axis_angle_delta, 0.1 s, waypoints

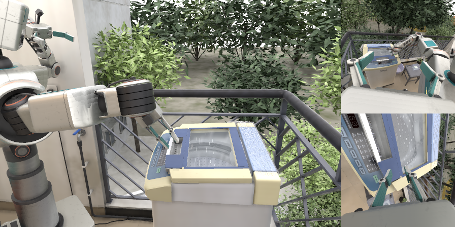R 546 -370 985, 41 -40 -82, 58 -58 58, 42. L 298 118 1401, 34 -89 -29, -93 -35 -2, 144. Camera -32 -1133 1474, 57 74 -35, 79 -62 -3

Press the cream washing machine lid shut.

right position: -2.6 2.5 7.4; rotation: -0.42 0.75 -0.52 0.4; gripper: 11.0
left position: 0.1 0.0 0.0
